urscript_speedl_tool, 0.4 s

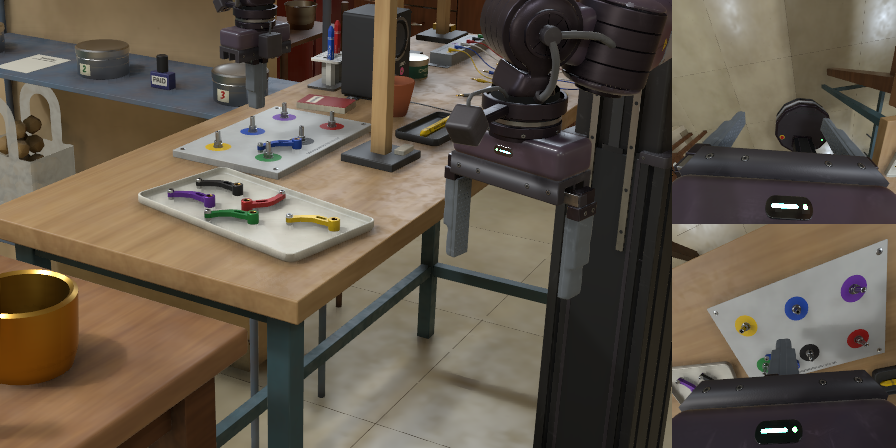R -119 498 1747, 1 100 -1, 70 0 72, 0. L 160 396 893, 0 100 0, -71 0 70, 110. Base. Camera 578, 1 38 93, 100 -2 0

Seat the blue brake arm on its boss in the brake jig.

speedl(in_tool([-0.028, 0.008, 0.003, 0.01, 0.01, -0.26]), a=5) # right
rq_move(195) # right
speedl(in_tool([0.000, 0.001, 0.000, 0.00, 0.00, 0.00]), a=5) # left
rq_move(0) # left
set_base([0.000, 0.000, 0.000])
